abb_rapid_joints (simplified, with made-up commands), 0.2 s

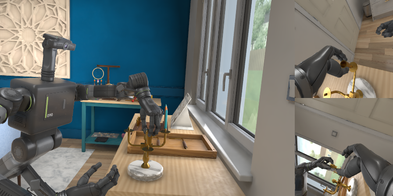R joints 64 59 -87 75 -129 -56 -52, 584 -279 168, 11 90 42, 99 -15 5, 50, tips 15 14 125, 24 79 125, 6 79 125, -10 40 66, -21 39 59. L joints 104 5 -76 60 71 -71 26, 645 -68 243, 0 0 -100, -86 51 0, 22, tips 15 -28 124, 23 -64 125, 6 -67 125, -10 -43 56, -22 -42 51. Torso joints 194. Base. Camera 939 -850 499, -36 92 -14, 93 37 5
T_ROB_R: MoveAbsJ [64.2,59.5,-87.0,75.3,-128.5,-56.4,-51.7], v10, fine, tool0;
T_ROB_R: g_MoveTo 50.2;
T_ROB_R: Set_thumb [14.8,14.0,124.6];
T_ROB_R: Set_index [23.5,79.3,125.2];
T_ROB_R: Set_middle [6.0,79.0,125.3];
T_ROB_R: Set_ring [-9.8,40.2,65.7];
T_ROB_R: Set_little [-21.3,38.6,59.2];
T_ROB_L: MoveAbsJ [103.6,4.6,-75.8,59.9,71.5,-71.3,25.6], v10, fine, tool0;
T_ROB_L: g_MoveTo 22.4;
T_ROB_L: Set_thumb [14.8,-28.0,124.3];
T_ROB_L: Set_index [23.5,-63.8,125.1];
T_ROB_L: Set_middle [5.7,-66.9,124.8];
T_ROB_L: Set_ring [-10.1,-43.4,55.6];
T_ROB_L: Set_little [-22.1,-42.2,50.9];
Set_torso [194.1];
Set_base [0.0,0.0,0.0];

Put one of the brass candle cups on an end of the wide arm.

T_ROB_R: g_MoveTo 50.0;
T_ROB_R: Set_thumb [14.8,14.1,124.6];
T_ROB_R: Set_index [23.5,79.4,125.2];
T_ROB_R: Set_middle [6.0,78.9,125.3];
T_ROB_R: Set_ring [-9.8,41.0,65.3];
T_ROB_R: Set_little [-21.0,38.6,59.2];
T_ROB_L: MoveAbsJ [103.2,4.8,-75.5,60.2,71.8,-70.9,25.3], v10, fine, tool0;
T_ROB_L: g_MoveTo 6.9;
T_ROB_L: Set_thumb [14.8,-38.0,122.1];
T_ROB_L: Set_index [23.0,-61.5,124.6];
T_ROB_L: Set_middle [5.7,-59.2,122.0];
T_ROB_L: Set_ring [-10.2,-43.6,55.4];
T_ROB_L: Set_little [-21.8,-42.2,51.0];
Set_base [0.0,-0.1,0.0];
